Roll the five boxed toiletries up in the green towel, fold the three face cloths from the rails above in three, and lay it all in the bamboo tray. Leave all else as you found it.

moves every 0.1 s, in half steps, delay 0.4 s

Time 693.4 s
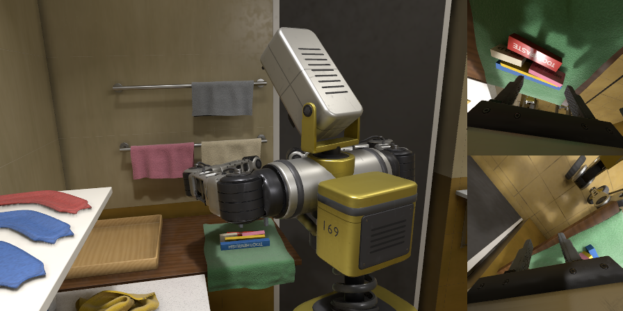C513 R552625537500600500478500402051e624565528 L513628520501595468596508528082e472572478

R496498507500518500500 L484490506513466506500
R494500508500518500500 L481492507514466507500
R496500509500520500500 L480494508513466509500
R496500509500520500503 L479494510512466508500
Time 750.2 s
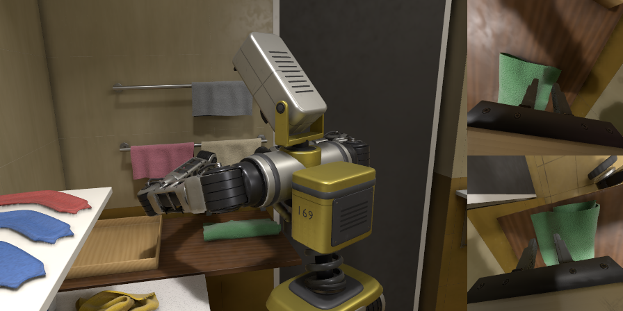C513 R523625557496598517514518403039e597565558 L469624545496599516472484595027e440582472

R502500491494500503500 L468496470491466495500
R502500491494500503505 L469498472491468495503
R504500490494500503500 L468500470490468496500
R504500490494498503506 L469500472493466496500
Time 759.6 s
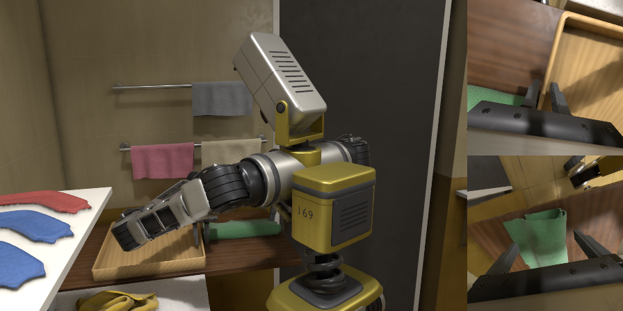C513 R528626544483599497514499401110e608567555 L468636508500600500401500483027e431594448

L500484506500524500500
L500486511500532500507
L501488517500534500500
L504490520500534500507
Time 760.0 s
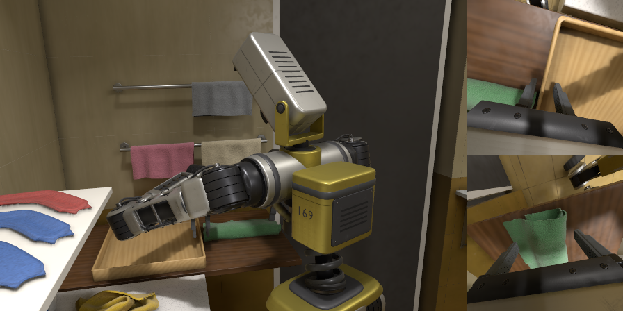C513 R528626544483599497514499401110e608568555 L468630508500600501401500485034e428587450

L502492521500534500500
L504492522500534500507
L504494525500534500500
L504496525500534500507
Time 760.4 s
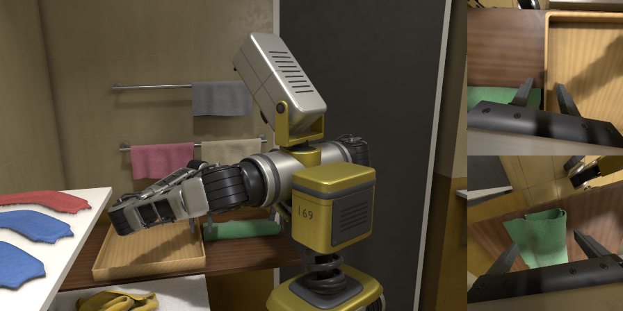C513 R528626544483599497514499401110e608568555 L468626511499600500400499509055e428585453

L504496525500534500500
L502496524500534500506
L504498522500534500500
L505500521500532500507
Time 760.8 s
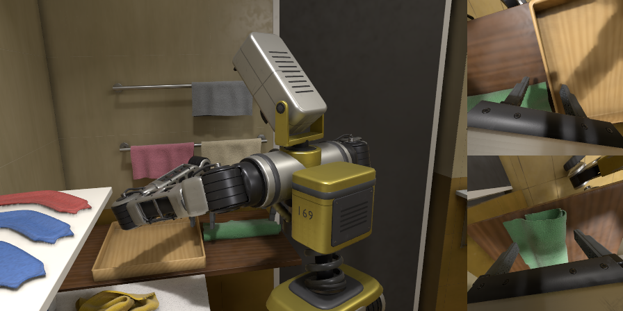C513 R528626544483599497514499401110e608568555 L469625516500600500406500534069e430583458

L505500521500532500500
L507500522500534500506
L505500524500534500500
L505500524501534501507
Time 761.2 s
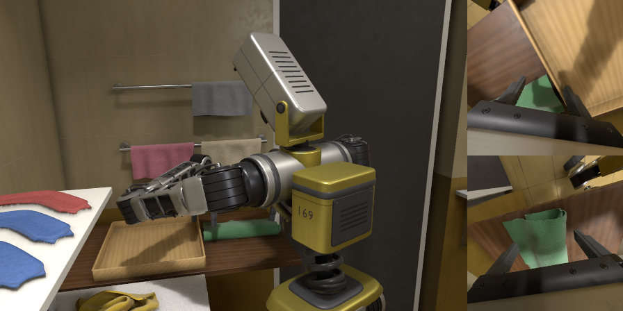C513 R528626544483599497514499401110e608568555 L470624520500600500416500554075e431582461

L507500522501534501500
L507502522500534500506
L505502521500532500500
L505502521500534500506
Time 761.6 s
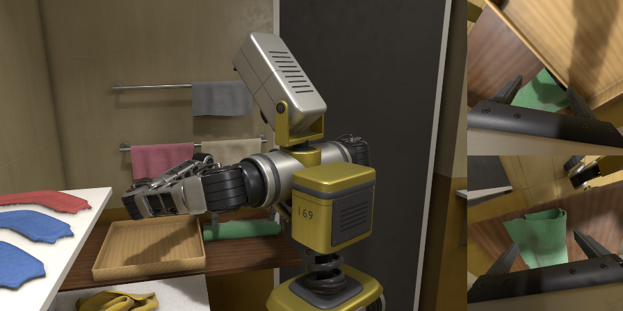C513 R528626544483599497514499401110e608568555 L471624526500600500434500575095e434580466

L505500518500534500500
L504502517500532500500
L502506513500530500500
L500510508500526500503
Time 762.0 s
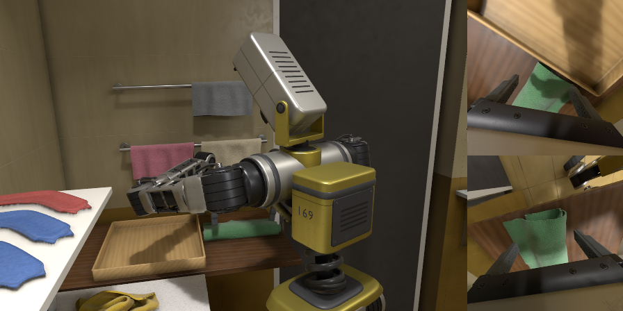C513 R528626544483599497514499401110e608568555 L472624530500600500453500588100e436579469

L500512506500520500500
L502510504500514500500
L500506503
hold
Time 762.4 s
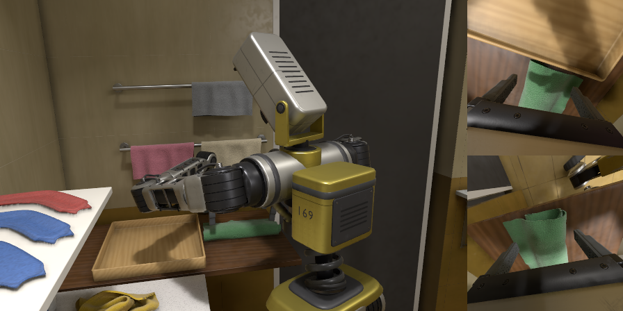C513 R528626544483599497514499401110e608568555 L473625534500600500475500597106e438578471

hold
hold
R501506499 L501506499501500501500
R501512496 L501510499
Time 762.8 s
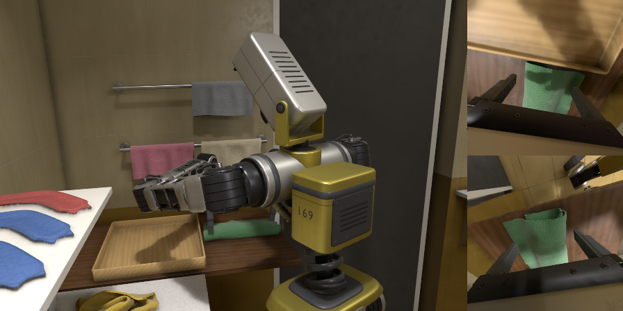C513 R528626544483599497514499401110e608568555 L473627535500600500486500599109e439579472

R501518493 L501516499
R500522492501500501500 L503520500501500499500
R501526493 L503524500
R501526496 L501526499503500500500e498506496
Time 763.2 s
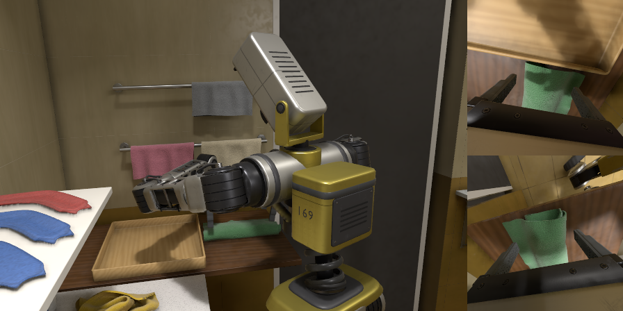C513 R528627543483599497514499401110e608568555 L473628534499600500486500599109e439579472

R501526499 L501526499
R500526500 L500526500
R500526500 L500526500
R500526500 L501526501
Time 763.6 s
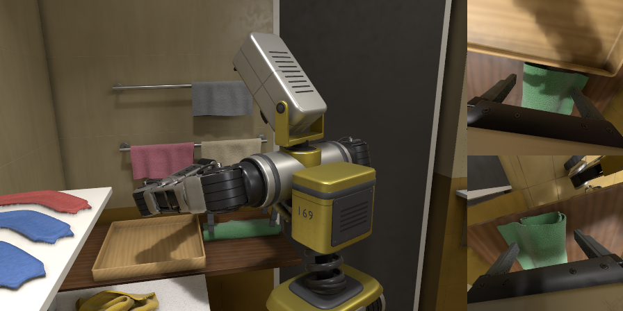C513 R528633542483598498514500401110e608570555 L473633534500600501486499599109e439581471

R500522500 L501522501
R499520499 L499520501
R497514500 L499514501
R499510501 L500510500
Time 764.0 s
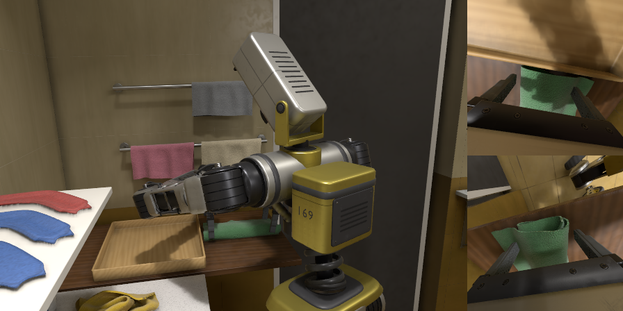C513 R528638542483598498514500401110e608573554 L474639534500600502486498599109e439584470

L500506500
hold
hold
hold
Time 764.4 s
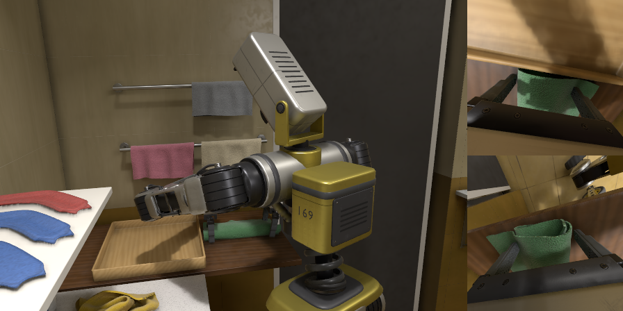C513 R528641542483598498514500401110e607574554 L473642535500600502486498599109e440585470

hold
R500502500 L500502500
R500504500
hold
R499504499 L500502500
L500504500
R500504500500500500496 L500504500499500501496
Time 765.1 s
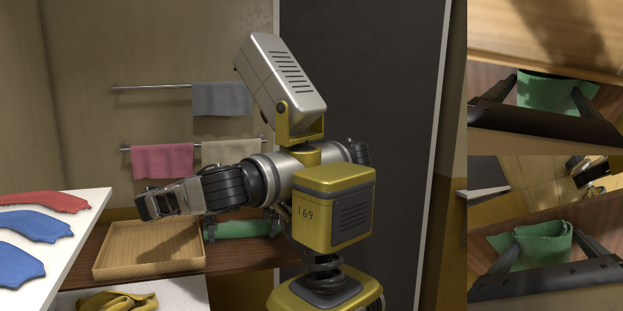C513 R528642542482598498514500401110e607574554 L473642535500600502486498599109e440585470

L500502500
R500504500499500499495 L500502500499500499496
hold
R500504497499500499496 L499502499499500499496
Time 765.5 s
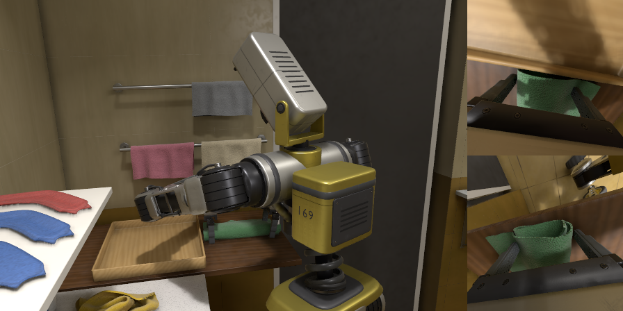C513 R527642542482598499514501401107e607575554 L473642535499600502486498599106e440585470

hold
R501502499497498500496 L501504499499500501496
hold
R501504499
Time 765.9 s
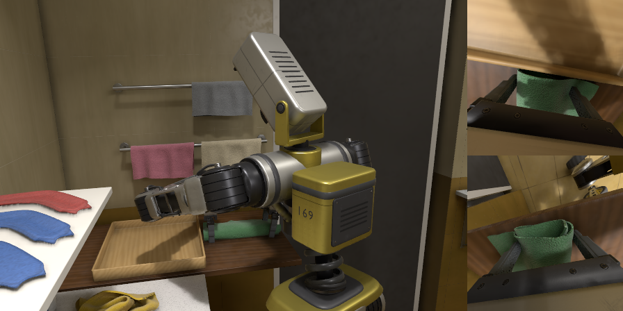C513 R527642542483599499513501401098e607575554 L473642535500600502486498599098e440585470

hold
hold
hold
hold
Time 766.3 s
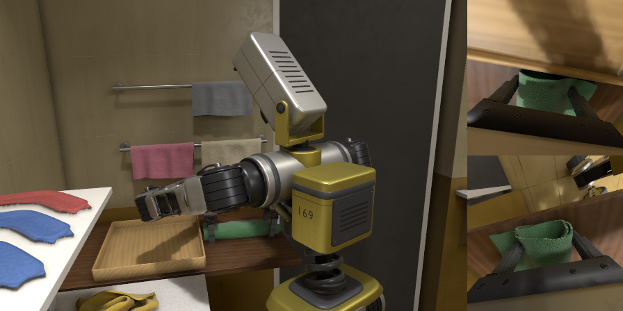C513 R527642542483598499514501401094e607574554 L474642535499600503486497599094e440585470

hold
R500502497
hold
hold
hold
R500504500
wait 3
R501502499500500500496 L499502499499502499496
L499504499
R500504500497500500496 L500504500499500499496
R500502500497500500496
hold
R500504497
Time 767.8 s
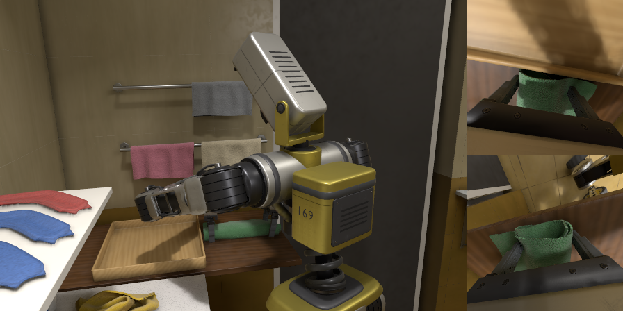C513 R528642542482598499514502401090e607575554 L473642535499600503487497599090e440585470

L500504497
hold
L501506499
L501506499497500500497
L501506499497500500490
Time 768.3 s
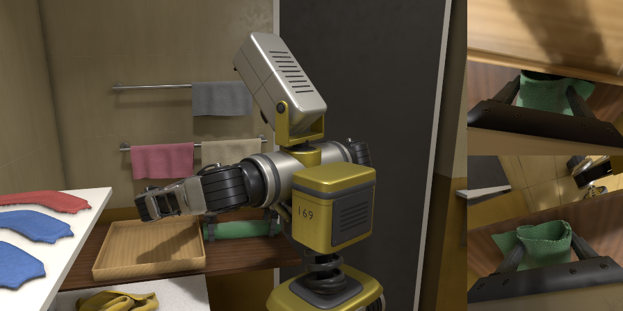C513 R527642542482598499514501401086e607575554 L473642535500600503486497599086e440585470

L500504497
L500504497497500500509
hold
L500504500
hold
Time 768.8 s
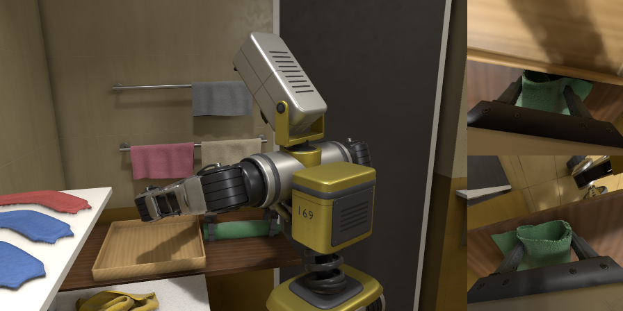C513 R527642542482598499514501401086e607575554 L474642535500600503486497599077e440585470

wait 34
R500502500499500499496 L500504500500500500496
hold
R499504499497500500496 L499504499497500500496
hold
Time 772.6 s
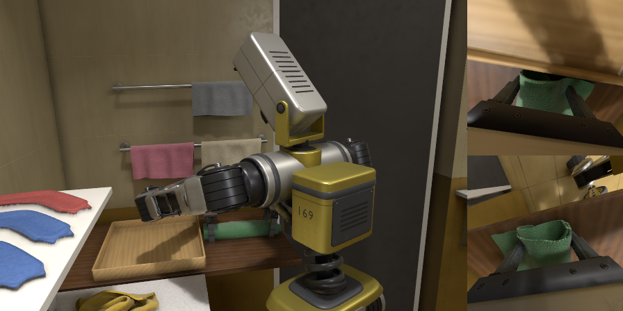C513 R527642542482598499514501401086e607575554 L474643534500600502486498599085e440585470

R501504499500500500497
hold
R500502497499500499496 L499504499499500499496
hold
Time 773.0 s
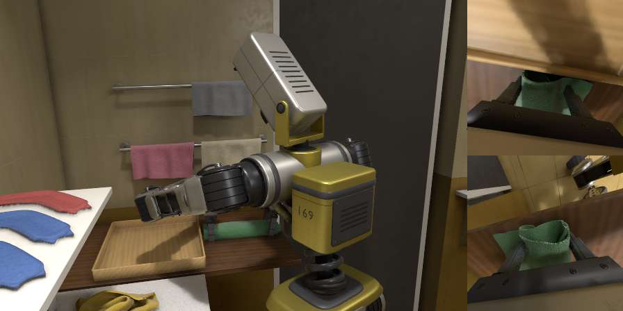C513 R527642542482598499514501401079e607575554 L474643535499600502486498599078e440585470

R500504500497500500497 L499504499499500501496
R500504500
L500506497497500500497
hold
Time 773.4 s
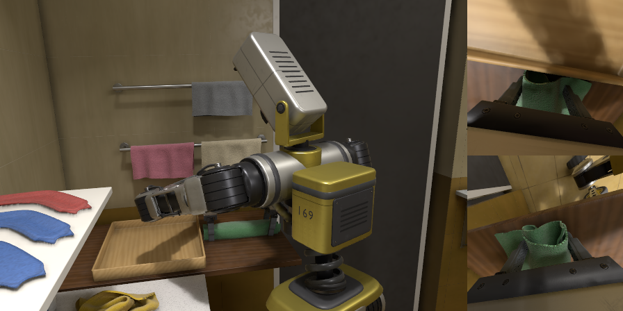C513 R527642542483598499514501401072e607575554 L474643535500600502487498599074e440585470

R500504500499500499496 L501504499499500499496
hold
R501504499499500499496 L499504499497500500497
hold
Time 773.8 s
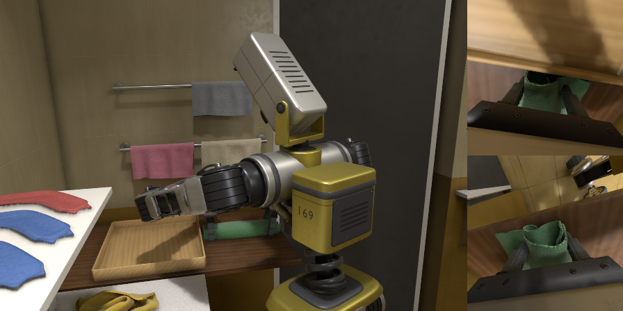C513 R527642542482598499514501401069e607575554 L473643535500600502487498599068e440585470

hold
hold
R501504499499500501496 L500504497500498500496
hold
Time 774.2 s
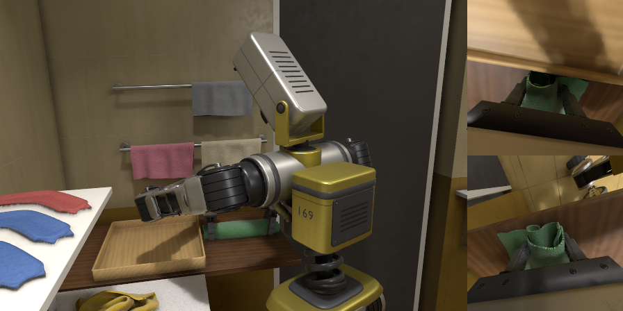C513 R527642542483598499514501401062e607575554 L474642535500600502487498599061e440585470

R500504497499500499496 L499504499497500500496
hold
R500504500499500499497
hold
hold
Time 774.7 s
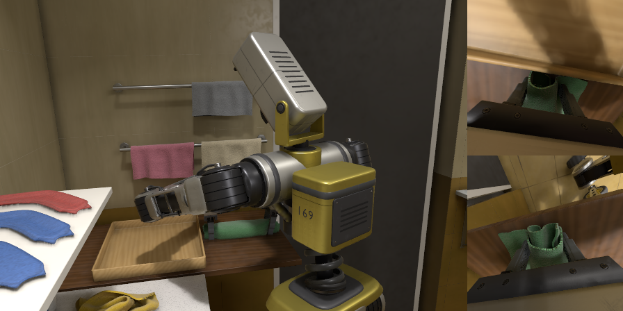C513 R527642542482598499514502401058e607575554 L474642535500600503486497599058e440586470

hold
R501504499497500500496 L499504499500500500496
hold
R501504499499500499496 L499504499499498501496
hold
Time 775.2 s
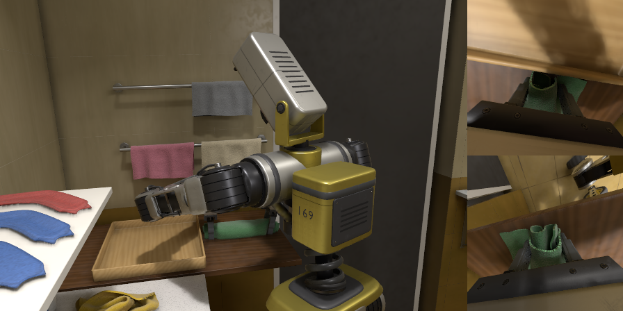C513 R527642542483598499514501401052e607575554 L474642535500600502487498599054e440585470

R501504499499500499497 L499504499497500500497
hold
hold
hold
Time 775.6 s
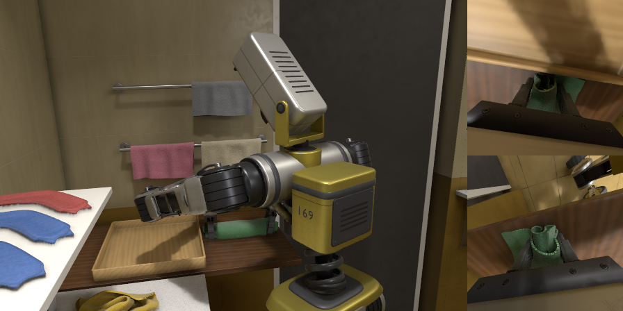C513 R527642542482598499514501401045e607575554 L474642535499600503486497599046e440585470

R501504499499500499496 L499504499500500500496
hold
R501504499499500499496 L499504499499500501496
hold
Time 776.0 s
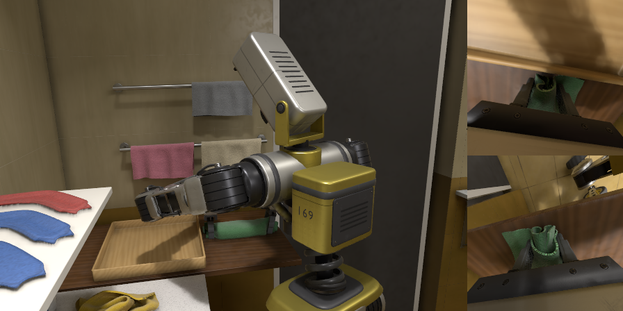C513 R527642542482598499514501401043e607575554 L474642535500600502487498599044e440585470

R503504500500502500497 L499504499497498500496
hold
R503504500499500499500 L497504497
hold
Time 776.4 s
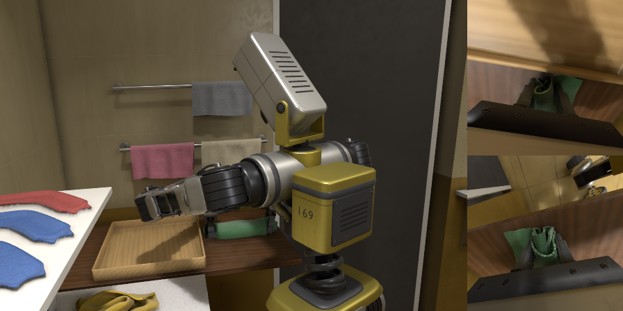C513 R527642542483598499514501401037e607575554 L474642535499600503487497599037e440585470

R501504499499500499496 L497504497499500501496
hold
R501504499499500499496 L497504497499500501496
hold
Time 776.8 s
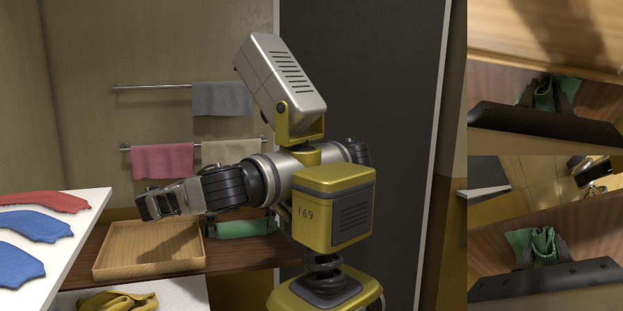C513 R527642542482598499514501401035e607575554 L474642535500600502486498599034e440585470

R503504500499500499496 L497504497499500499496
hold
R503504500499502499497 L496504499499500501500
hold
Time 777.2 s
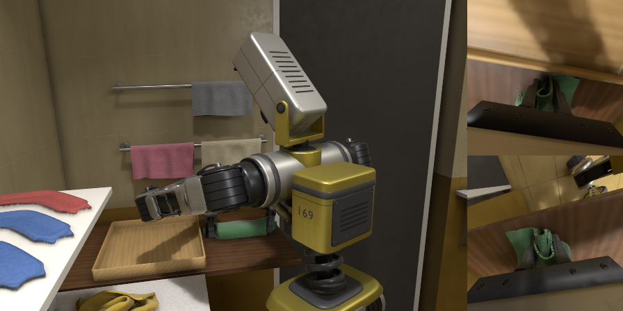C513 R527642542482598499514501401029e607575554 L474642535500600502487498599027e440585470

R503506500499500499496 L496504499499498501496
hold
R503504500499500499496 L497504497499500501496
hold
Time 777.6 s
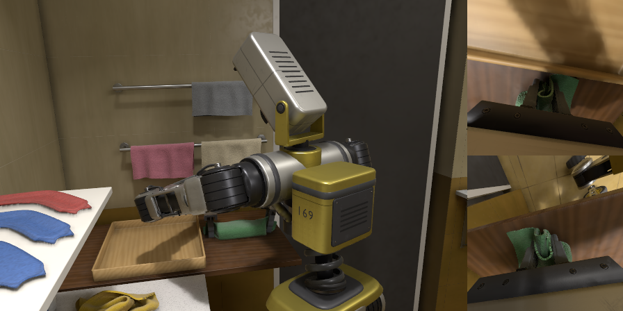C513 R527642542482598499514501401025e607575554 L474642535500600502487498599024e440586470

R503506500499500499496 L496504499499500501496
hold
R504506498500502497496 L496504499499498501496
hold
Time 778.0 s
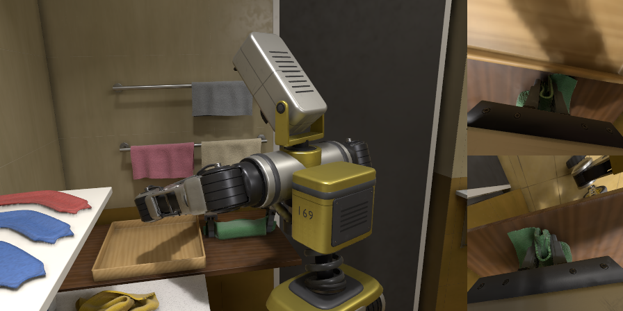C513 R527642542482598498514501401021e607575554 L474642535500600503487497599019e440586470

R504506498499500499496
hold
R506506500499500499506 L494506497499500501496
hold
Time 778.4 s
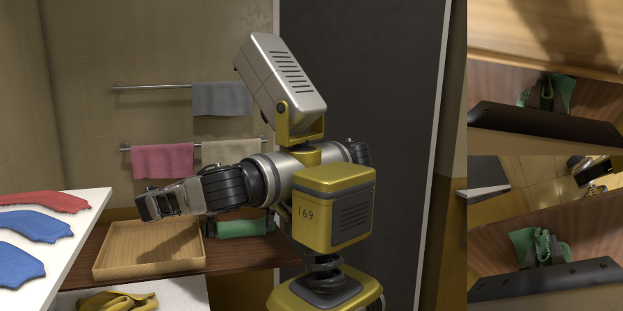C513 R527642542482598499514502401019e607575554 L474642535500600503486497599016e440586470

R506506500498500496506 L494504497499500501506
hold
L493506499496498502506
hold
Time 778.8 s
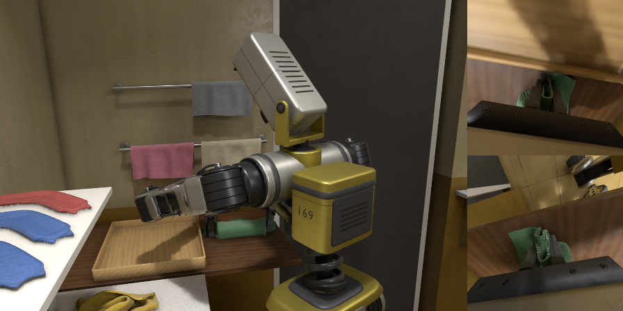C513 R527642542481598499514501401018e607575554 L474642535500600503487497599015e440586470

hold
L494506497500500503506
hold
hold
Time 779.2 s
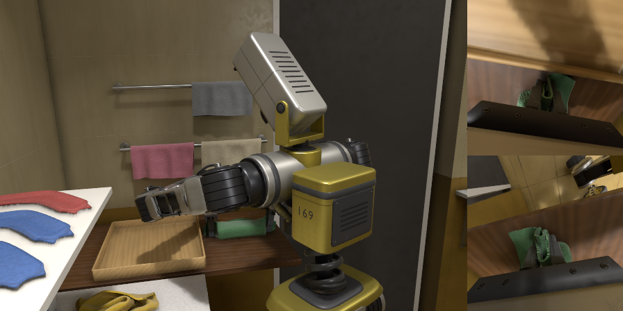C513 R527642542482598498514501401017e607575554 L474642535501600502487498599014e440586470

hold
hold
hold
hold
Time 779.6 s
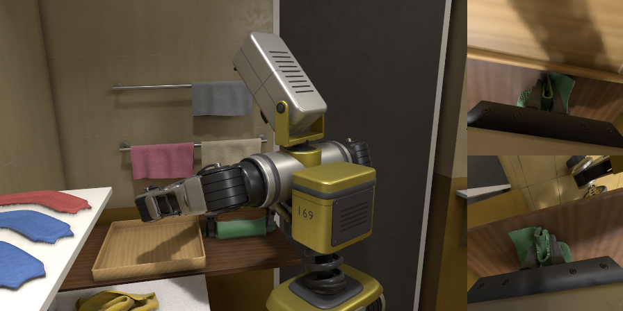C513 R527642542482598498514501401017e607575554 L474642535500600503487497599014e440586470

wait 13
R503502500 L496502499
R501496499 L499496499
R499492499499502499506 L499492499
R499486499 L500486500499500501506
R500482500500500500506 L499482501
R500482500 L499482501500500500506
R500484500500500500506 L500484500
R500486500 L500486500500498500506
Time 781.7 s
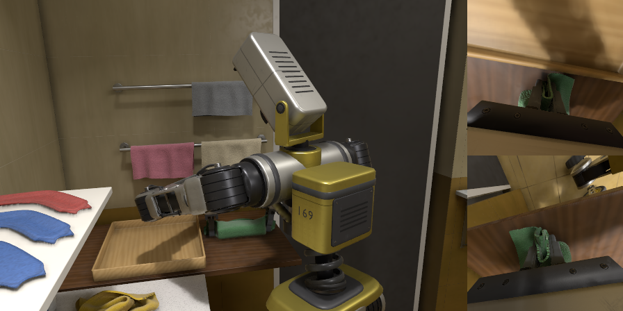C513 R526641541482598498514500401016e606574555 L474641534500600502487498599013e440585470

R500492500500500500506
L499498501500500500500
hold
L500500500
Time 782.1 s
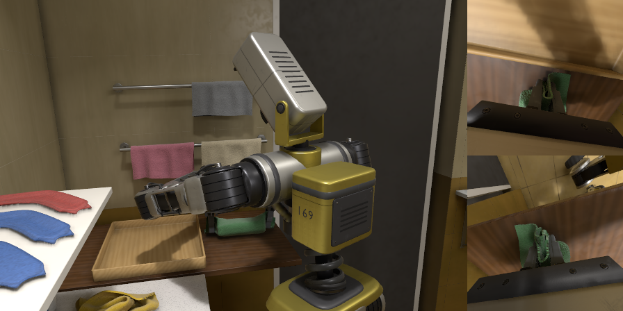C513 R526638541482598498514501401016e607573555 L475638535500600502487498599012e440584471

hold
hold
R501494501 L500492500
R500486500 L500486500
R500478500501500499500 L499478499
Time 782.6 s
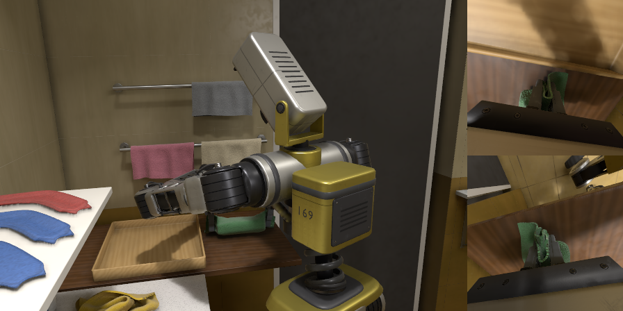C513 R526637541482598498514501401015e607573555 L475637535500600502486498599012e440583471

R500474500 L499474499
R500470500 L499470499
R500470500 L499470501
R492468500 L492468500
R483468501 L482468499
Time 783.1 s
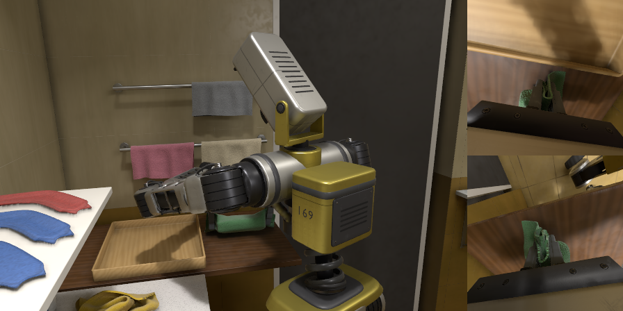C513 R526633541483598499514501401015e606571555 L475634535500600502486498599012e439582471

R470470500 L470468500
R463472502 L462472500
R458480502 L459480500499498501500
R456490500 L456490500
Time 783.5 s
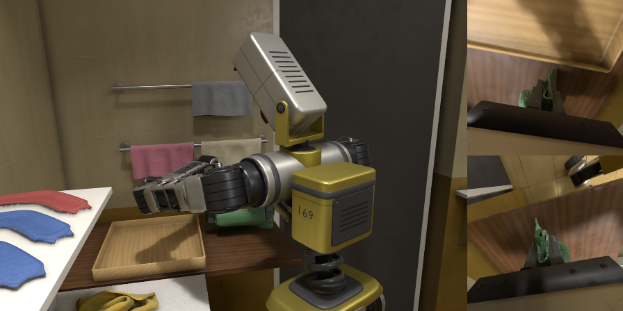C513 R525627542483598499514501401015e605569556 L473627535500600502486498599012e438578471

R453494501500498500500e452494508 L452494499
R448496501e448490506 L448496498
R442498501e442496504 L442496498500498503500
R438498500501500501500 L438498497
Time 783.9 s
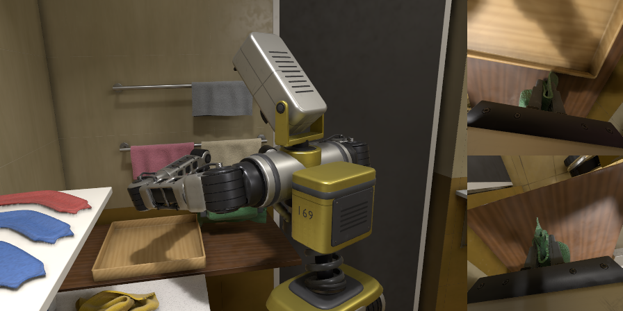C513 R518622542483599499514501401015e598568558 L467622535499600502486498599012e436576470

R436498498 L436500496500498503500
R435498497501498501500 L433498496
R435500497 L435498494500500503500
R436500496 L435498494500498503500
